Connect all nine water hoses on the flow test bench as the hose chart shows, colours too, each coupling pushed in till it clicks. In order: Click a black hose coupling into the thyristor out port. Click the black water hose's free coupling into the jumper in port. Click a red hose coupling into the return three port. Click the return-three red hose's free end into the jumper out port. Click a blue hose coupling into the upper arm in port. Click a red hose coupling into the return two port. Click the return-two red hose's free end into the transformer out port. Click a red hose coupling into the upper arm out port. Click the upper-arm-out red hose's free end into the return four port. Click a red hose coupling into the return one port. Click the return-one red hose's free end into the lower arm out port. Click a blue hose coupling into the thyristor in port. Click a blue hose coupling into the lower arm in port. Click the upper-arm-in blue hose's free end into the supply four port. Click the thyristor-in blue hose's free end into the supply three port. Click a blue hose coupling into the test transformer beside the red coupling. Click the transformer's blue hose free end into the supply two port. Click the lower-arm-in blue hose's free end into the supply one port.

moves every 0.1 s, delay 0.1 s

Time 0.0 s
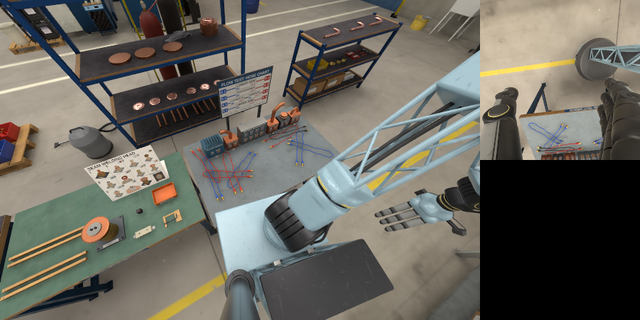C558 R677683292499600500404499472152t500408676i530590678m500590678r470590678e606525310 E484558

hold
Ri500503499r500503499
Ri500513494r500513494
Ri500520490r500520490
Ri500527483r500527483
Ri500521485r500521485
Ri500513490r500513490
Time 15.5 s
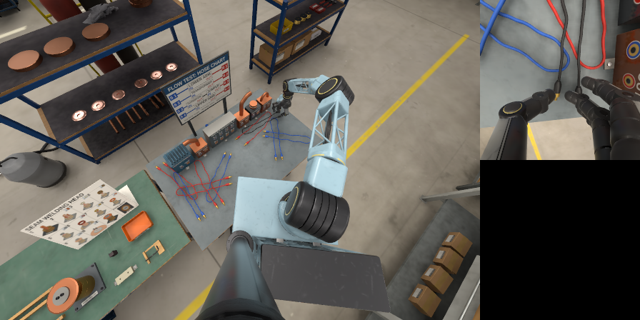C568 R585772468500600500451500587016t500479676i530547678m500519678r470547678e599632378 E505568

R490513494500510499500
R493515496500507499500
R496514498500503500500
R497513497r500503501
R493511496r500503501
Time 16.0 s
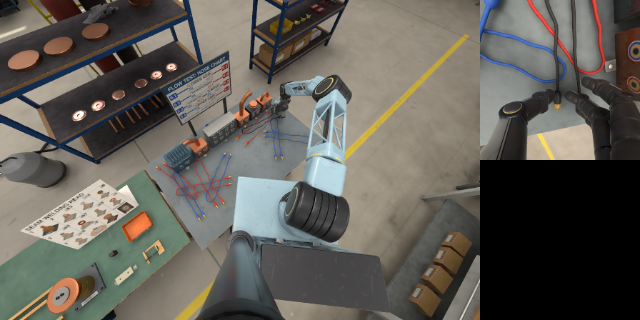C568 R581778466501600501463499593016t500479676i530547678m500519678r470545678e596634379 E505568

R492504497
hold
Rr500499500
Rt500499501
hold
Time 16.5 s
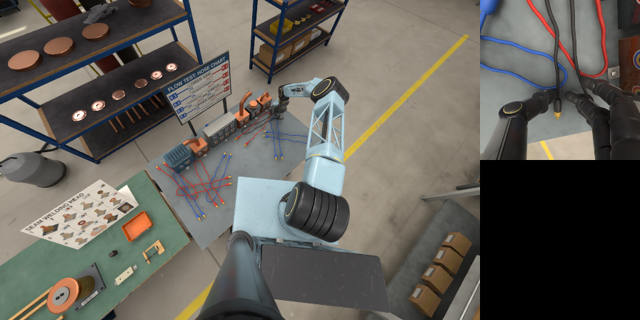C568 R579780465500600501463499593016t500480676i530547678m500519678r470547679e595634379 E505568

Rt500498501
hold
Rt500497501
hold
hold
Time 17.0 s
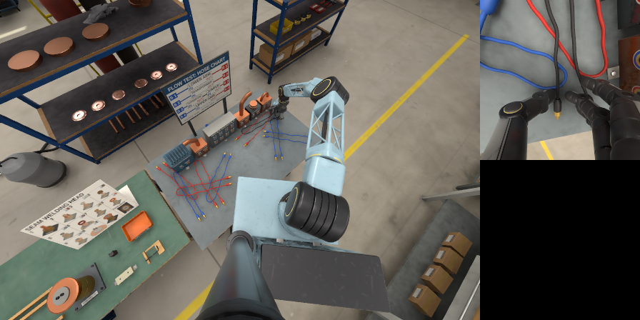C568 R579779465500600501463499593016t500479676i530547678m500519678r470546678e595634379 E505568

hold
hold
hold
Rt500502500m500492500
Rt500512500
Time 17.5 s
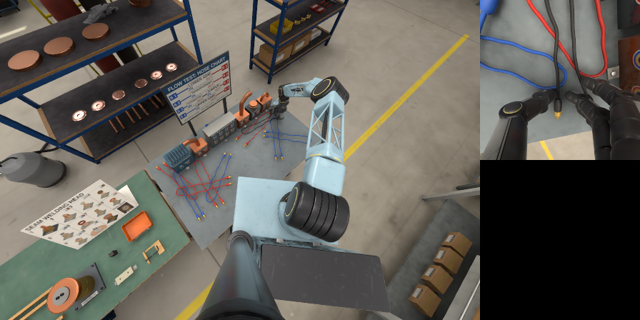C568 R579779465500600501463499593016t500479676i530547678m500519678r470546678e595634379 E505568

Rt500512500
hold
hold
hold
hold
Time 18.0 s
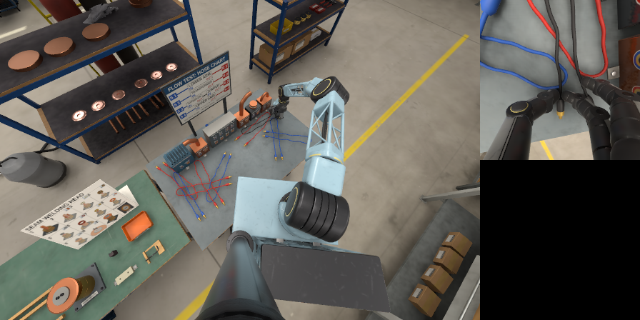C568 R579779465500600501463500593002t500488677i530547678m500513679r470546678e595634380 E505568

hold
hold
R500496499
R502490497
R508488493t500504499
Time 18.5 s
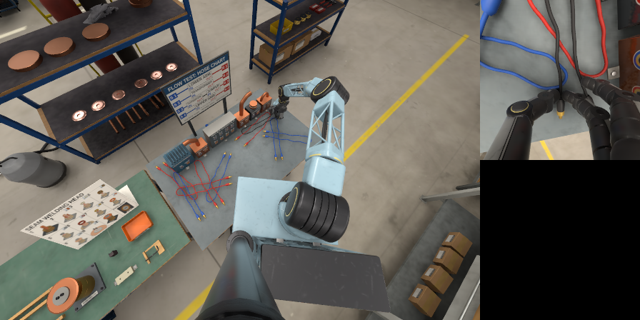C568 R579778465500600501463500593003t500488677i530547678m500514679r470546678e596631379 E505568

R513491489
R515499487e517494494
R513506489e512499495
R508512492e507508497
R503512497e500510500
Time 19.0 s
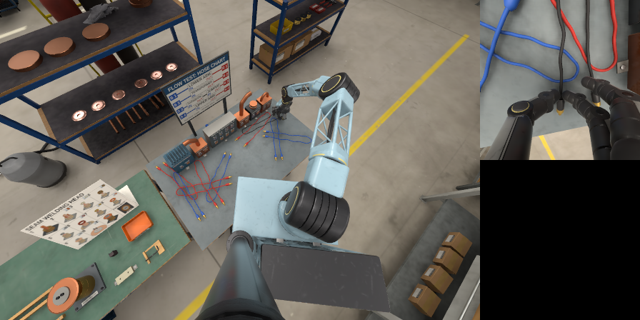C568 R585778460500600501463499593002t500488677i530547678m500514679r470546678e602629377 E505568

R500508499e499507500
hold
hold
hold
R500502500t500496499i500563489m500497499r500564489
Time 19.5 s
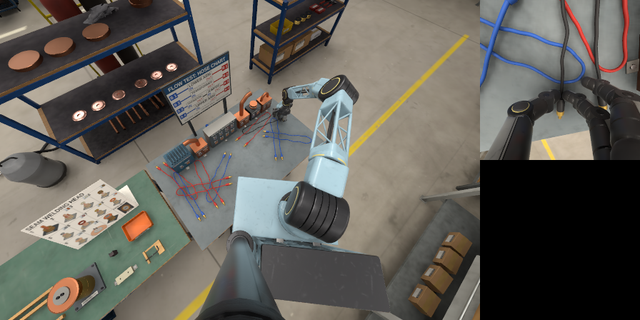C568 R585779459500600500463500593002t500489677i530547678m500515679r470546678e602630377 E505568

R500501500t500491498i500575481m500501498r500575482
R500500500t500489498i500560478m500503498r500557481
R500498500t500490499i500522487r500521487
Rt500495500i500508494m500503500r500506495
R500498500t500500501i500505496m500501501
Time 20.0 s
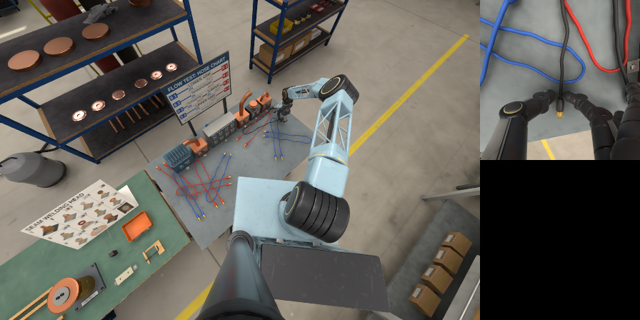C568 R585779459500600501463500593015t500479675i530621660m500517677r470618663e602630377 E505568

Rt500502501r500505495
R500500500i500501499
R500502500r500504496
R500503500r500503497
R500503500r500503497
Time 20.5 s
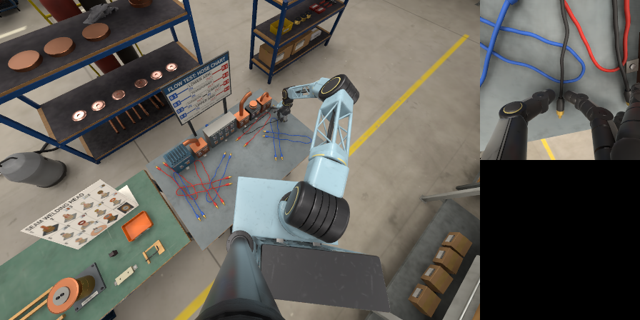C568 R585780459500600501463500593014t500480676i530624657m500518678r470620661e602630377 E505568

R500502500r500503497
R500503500r500503497
Rr500503497
Rt500501500r500503497
Rr500503497
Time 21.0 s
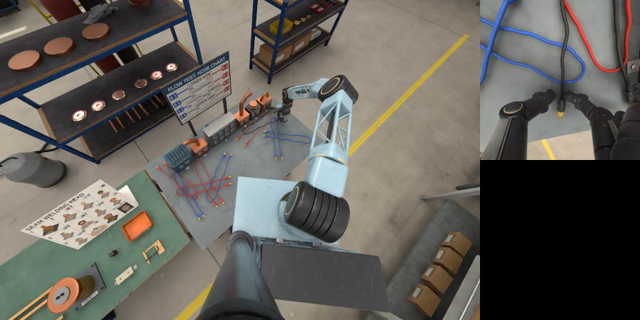C568 R585780459500600500463500593014t500480676i530624657m500518678r470618663e602630377 E505568

hold
R498502502501502500500r500505496
R496502504501503500500
R496502504r500506495
Rr500505496
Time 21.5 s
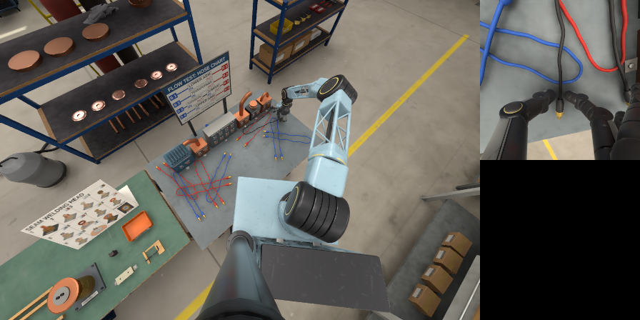C568 R584780460501600501465500594014t500480676i530624657m500518678r470620661e601630378 E505568

Rr500504496
hold
Rt500502500m500498500
R499501500t500505500m500495500
R499500500m500494500
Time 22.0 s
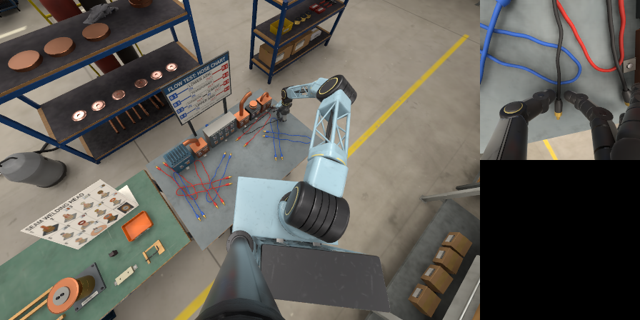C568 R584780460501600501465499594011t500482676i530624657m500516678r470624657e600631378 E505568

R500501500t500505500m500494500
R500502500t500505500m500494500
Rt500505500m500494499
Rt500505500m500493499
Rt500506499m500493499
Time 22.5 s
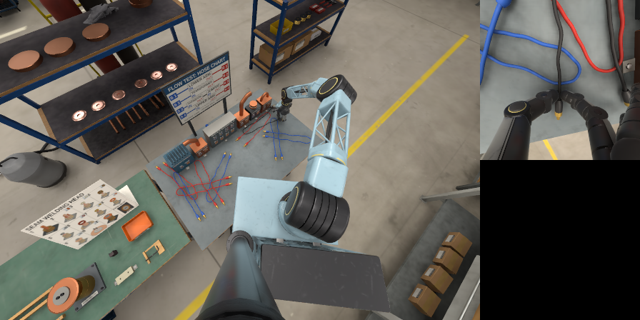C568 R584780461501600501465499594002t500485677i530624657m500511679r470624657e600631378 E505568

Rt500506497i500499501m500490496r500499501
Rt500515493i500494505m500478489r500494505
Rt500522489i500493506m500468482r500493506
Rt500524488i500492506m500466480r500492506
R500502500i500492506r500492506
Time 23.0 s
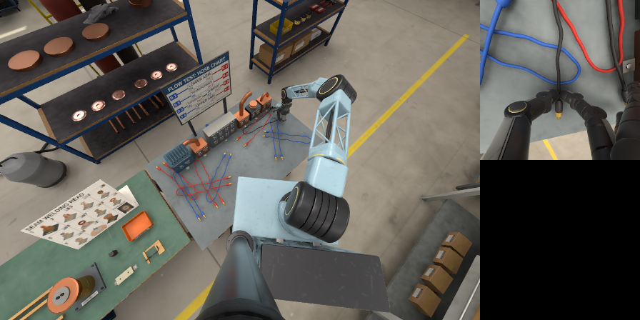C568 R584780461501600501465500594000t500485677i530619662m500509679r470619662e600631378 E505568

R499496499i500492506r500492506
R498488499i500492505r500492505
R497481499i500492505r500492505
R497478499i500492505r500492505
R497481498i500492505r500492505
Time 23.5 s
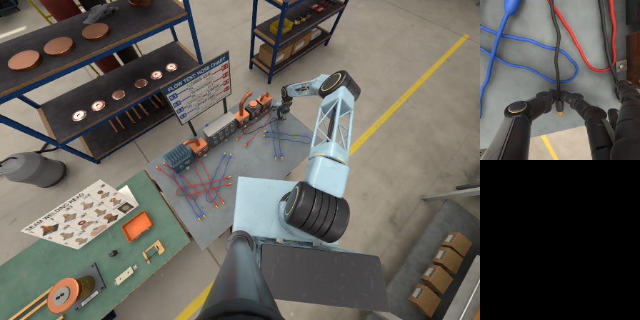C568 R583774460501600501465499594000t500485677i530607670m500509679r470606670e601626378 E505568

R497484499i500492504r500492504
R498491499r500494503
Ri500496502r500495502
R500500500i500497501r500496502
Ri500497501
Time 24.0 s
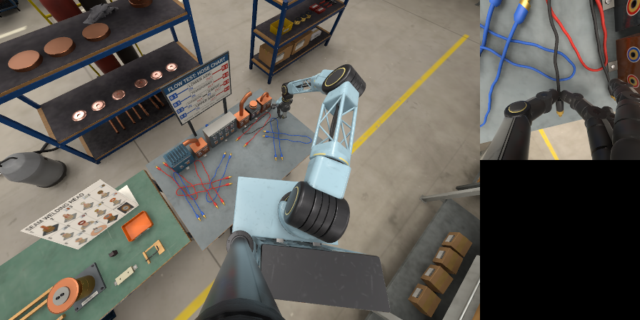C568 R582769460501600501465499594000t500485677i530597675m500509679r470596675e601620377 E505568

hold
hold
hold
hold
hold
R506495492e510492495
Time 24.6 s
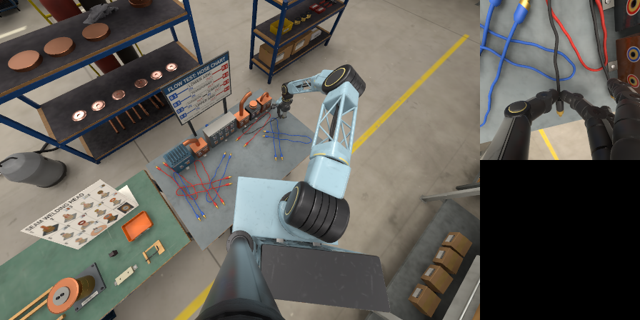C568 R582769460500600501465499594000t500485677i530594676m500509679r470594677e601620377 E505568

R510490484500497500500
R509488479500488499500
R500490478500478498500
R492494478501471498500
R487495480501467498500
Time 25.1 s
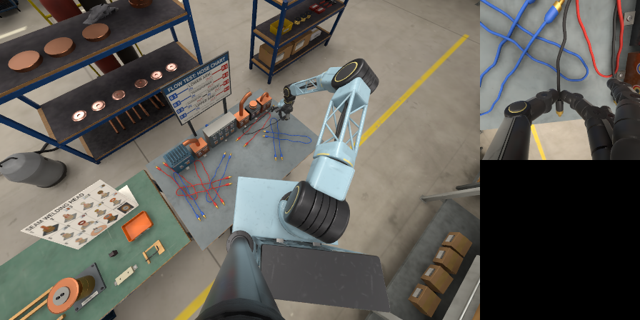C568 R584765451502600502446499584000t500485677i530594676m500509679r470594677e606612375 E505568

R485497480501466498500e506488495
R483498483502466498500
R481500484502467499500
R480500487502467499500
R479502490502467499500
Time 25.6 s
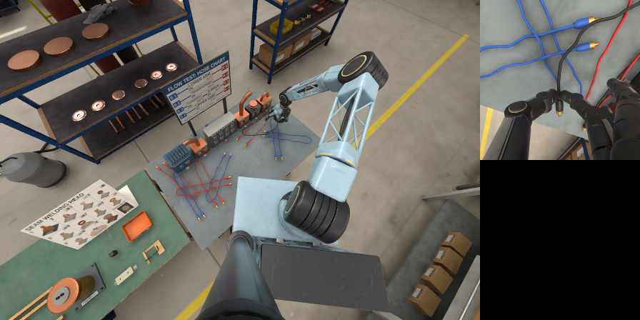C568 R575764442502600508406499533000t500486676i530594676m500509679r470594677e608604373 E505568

R478503494503467499500
R478505499503467500500e503508500
R478505504503466501500e507514499
R481506509503466501500e510520498
R482506513503467501500e510523498
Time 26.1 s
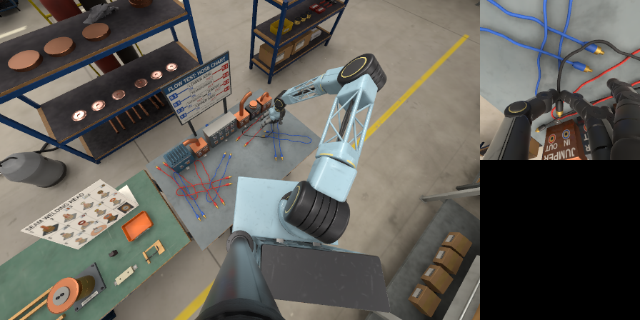C568 R565766441497599512402499479000t500486676i530594676m500509679r470594677e608607373 E505568

R483507515503469501500e508526499
R485506517503474501500e506525499
R485507517502484501500
R485506517501493501500
R489504511
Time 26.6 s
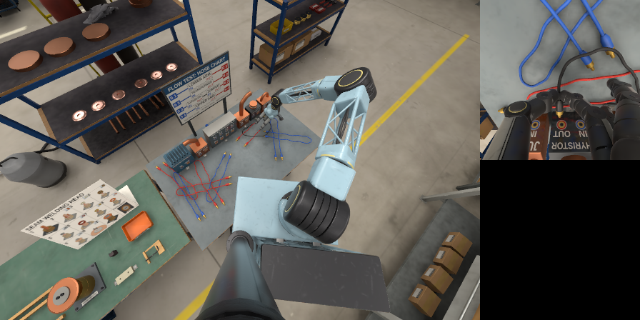C568 R555770450490599512420499439000t500486676i530594676m500508679r470594677e610621374 E505568

hold
hold
hold
hold
hold
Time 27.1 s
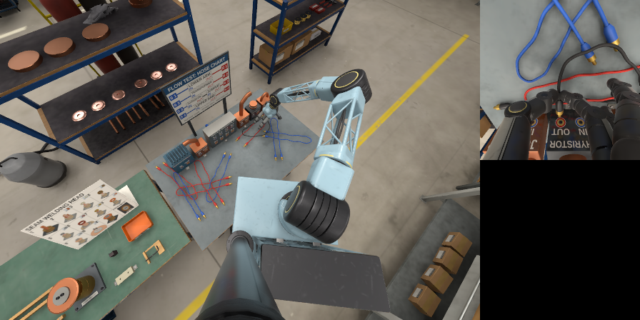C568 R554770452490599513420499439000t500486676i530594676m500508679r470594677e609622374 E505568

hold
R496500504499500499500
R491501509499500498500
R487501512499499498500
R488501511
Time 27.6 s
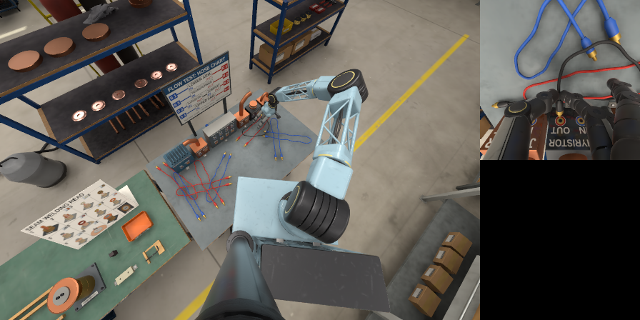C568 R552770454491599512420500439000t500486676i530594676m500508679r470594677e607623375 E505568

R492500508499500499500
R494500507
R495500506
R496500505
hold
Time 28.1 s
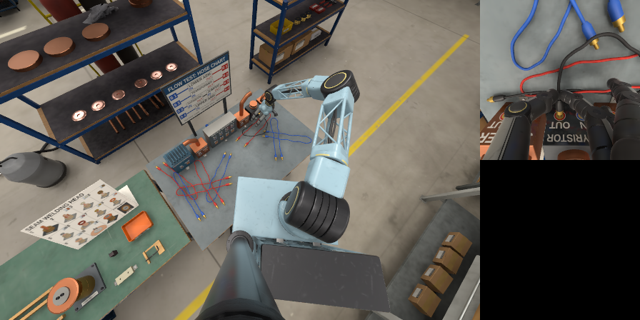C568 R549770458492599510421500439000t500486676i530594676m500508679r470594677e601625377 E505568

R498499501
hold
hold
R498499501501496500500
R497499501501493500500
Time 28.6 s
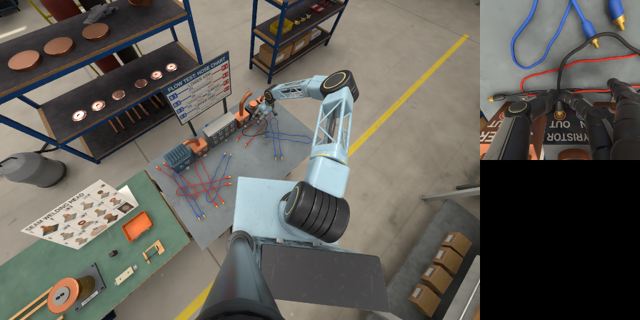C568 R548770458492599511422501438000t500486676i530594676m500508679r470594677e601626378 E505568

R497499502500493500500
R496500504500495501500
R494500507
R492500508
R490499509
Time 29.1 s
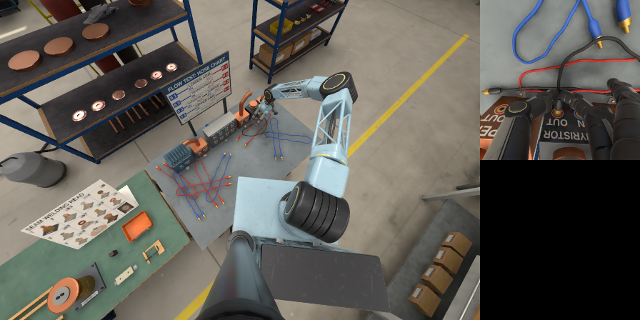C568 R547770460491599510426500432000t500486676i530594676m500508679r470594677e601627378 E505568

R489499510
R491498510
hold
R498499501
R502498496
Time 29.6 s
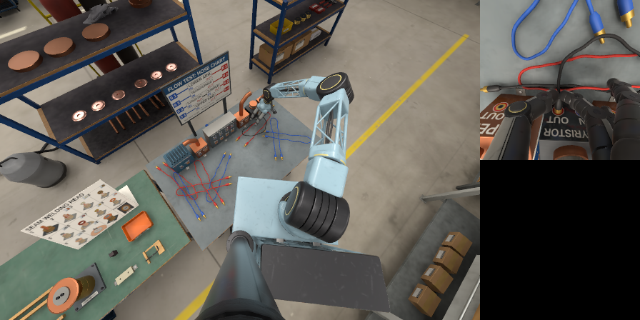C568 R546770461492599509426500433000t500486676i530594676m500508679r470594677e598628379 E505568

R502498497e507498498
R500499499e505501498
hold
hold
R500499500
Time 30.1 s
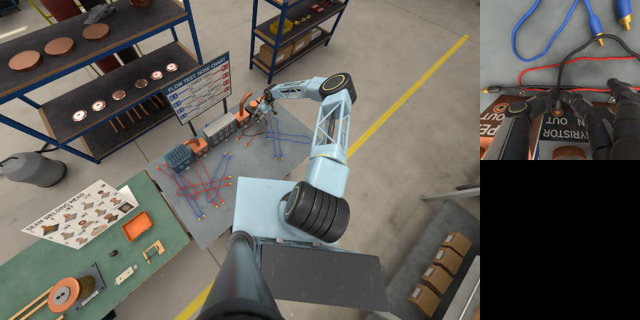C568 R546771460491599510426500433000t500486676i530594676m500508679r470594677e601628378 E505568

R499499500
hold
hold
hold
hold
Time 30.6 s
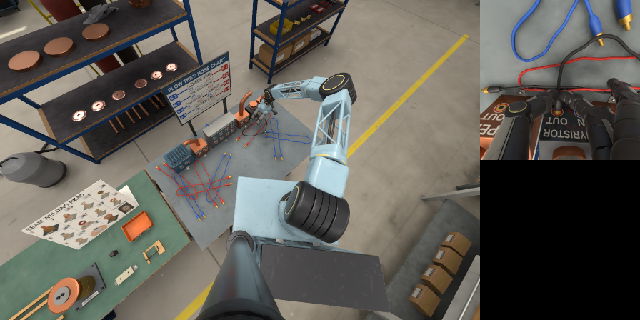C568 R546771460491599510426500433000t500486676i530594676m500508679r470594677e601628378 E505568

hold
hold
hold
hold
hold
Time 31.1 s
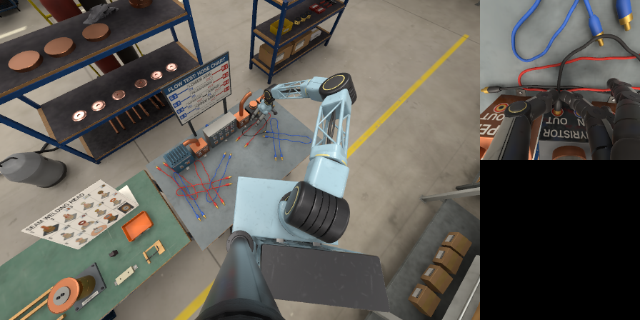C568 R546771460491599510426500433000t500486676i530594676m500508679r470594677e601628378 E505568

hold
hold
hold
hold
hold
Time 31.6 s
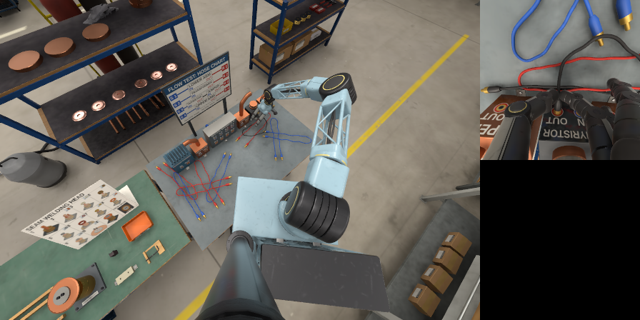C568 R546771460491599510426500433000t500486676i530594676m500508679r470594677e601628378 E505568

hold
hold
hold
hold
hold
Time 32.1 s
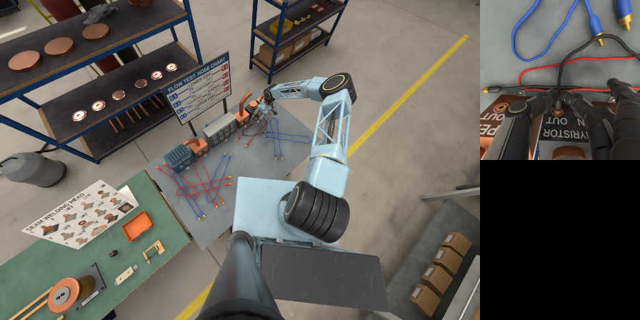C568 R546771460491599510426500433000t500486676i530594676m500508679r470594677e601628378 E505568

hold
hold
hold
hold
hold
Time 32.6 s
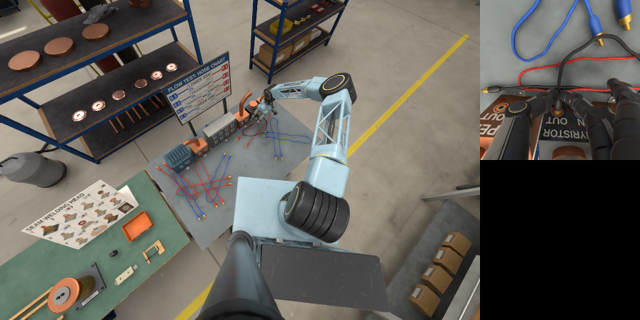C568 R546771460491599510426500433000t500486676i530594676m500508679r470594677e601628378 E505568

hold
hold
hold
hold
hold
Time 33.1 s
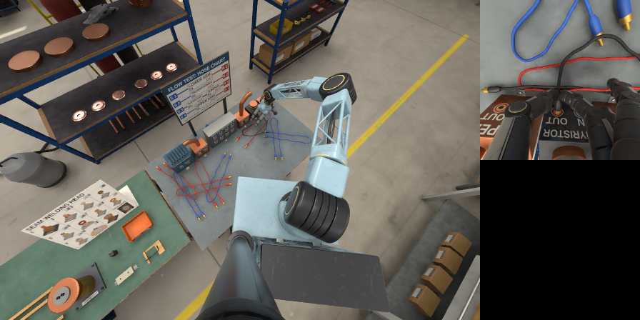C568 R546771460491599510426500433000t500486676i530594676m500508679r470594677e601628378 E505568

hold
hold
hold
hold
hold
hold
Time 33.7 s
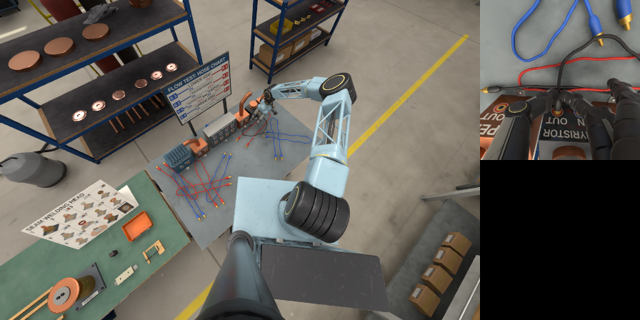C568 R546771460491599510426500433000t500486676i530594676m500508678r470594677e601628378 E505568

hold
hold
hold
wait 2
R500498500t500522489i500501500m500469482r500501499
Rt500507495i500509496m500487491r500509495
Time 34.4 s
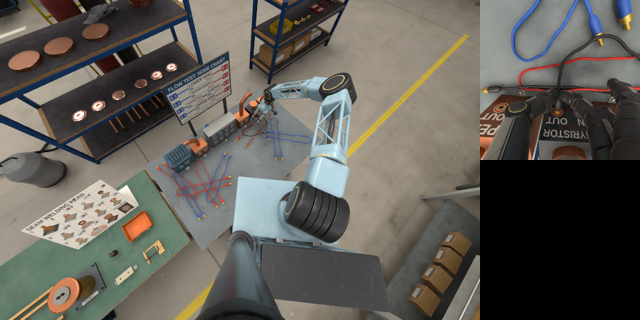C568 R546771460491599510426500432000t500486676i530594676m500508678r470594677e601628378 E505568

R500497500t500480500i500520489m500520500r500517491
R500496500t500470500i500517490m500540500r500523486
R503488497500498501500t500465501i500516489m500542501r500519487
R508481495500495503500t500475500i500514489m500526500r500514489
R517473500500493504500t500486499
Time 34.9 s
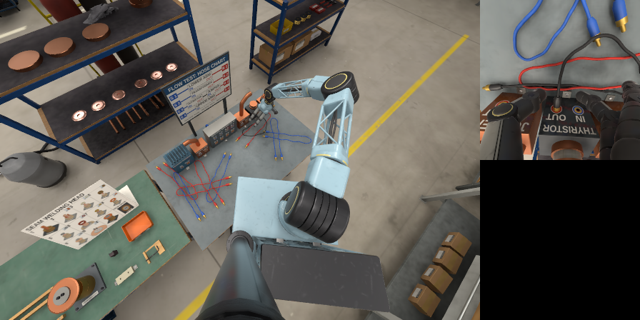C568 R547767459490599510428500431065t500457677i530617663m500546679r470619662e602627377 E505568

R524471507500492505500
R529473519500492506500
R531480526500492506500e522520488
R531486530500492506500
R529490533501492506500
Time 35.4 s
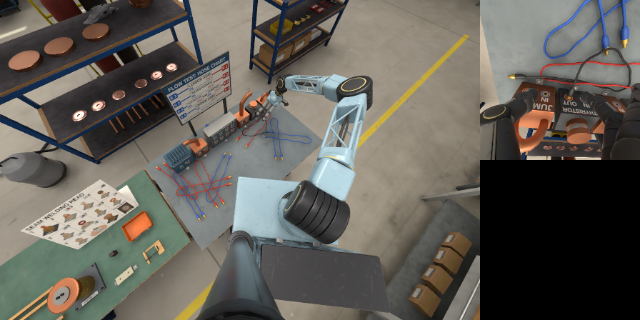C568 R561753468479597508440493420080t500448676i530625657m500551678r470625657e615628370 E505568

R526491536501492506500
R521495536501492506500
R509500532501493505500
R497504525501495503500
R493504514501497501500
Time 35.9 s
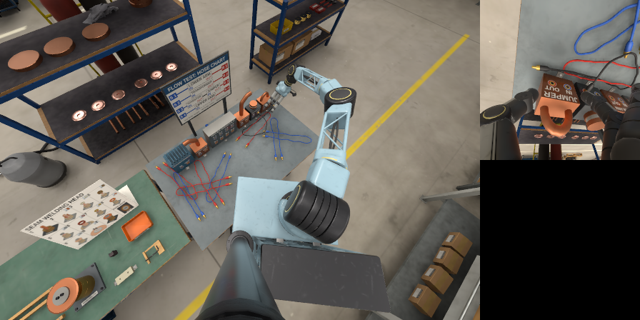C568 R569751483468595505451488413080t500447676i530625657m500551678r470625657e608641373 E505568

R496502506
hold
hold
hold
R499504500
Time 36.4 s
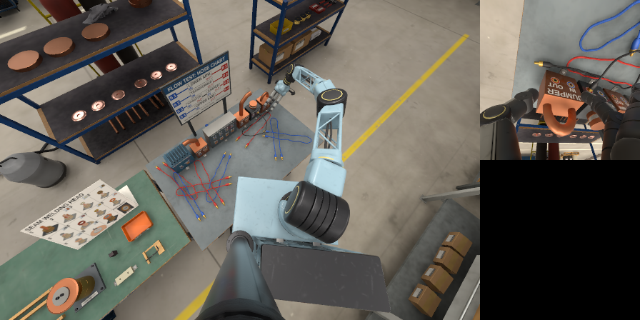C568 R568752486468595505453489413080t500447676i530625657m500551678r470625657e602645375 E505568

R500511500e501512499
R500521500e501522499
R500528500e501528499
R500527500e499527500
R500525499e499524500
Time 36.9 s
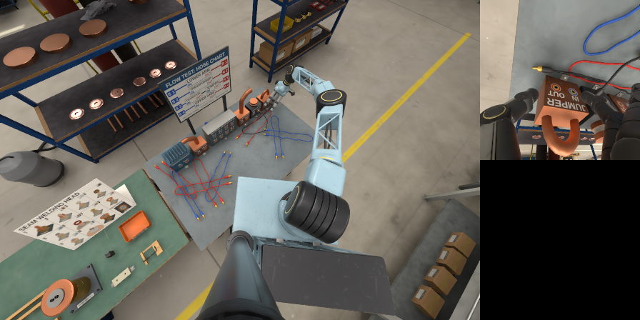C568 R568753486468595505453489413080t500447676i530625657m500551678r470625657e602645375 E505568

R499522500e500521500
R499519500e502520500
R500513500e504516499
hold
R501500500
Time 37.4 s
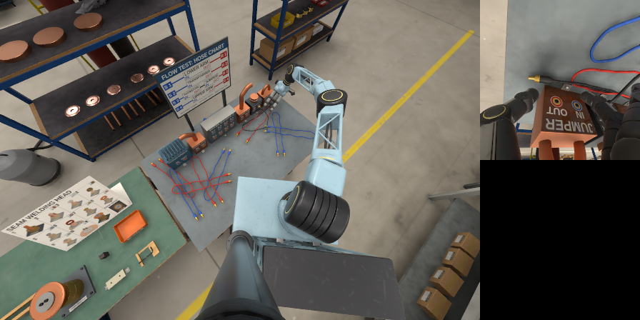C568 R568752486468595505453489413080t500447676i530625657m500551678r470625657e603645375 E505568

hold
hold
hold
R496507501499499501500
R492514501
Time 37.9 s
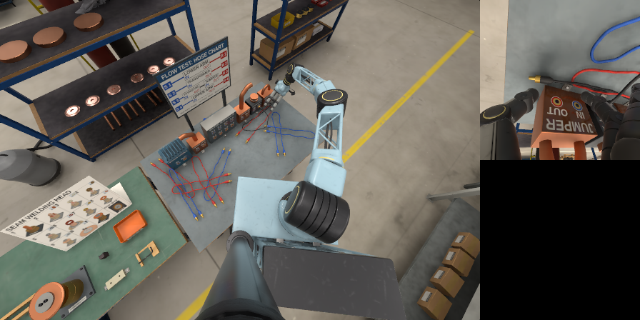C568 R568752486468595505453489413080t500447676i530625657m500551678r470625657e602645375 E505568

R491519501499499501500
R497516500
R505510493
R512504486500500500500
R518500480
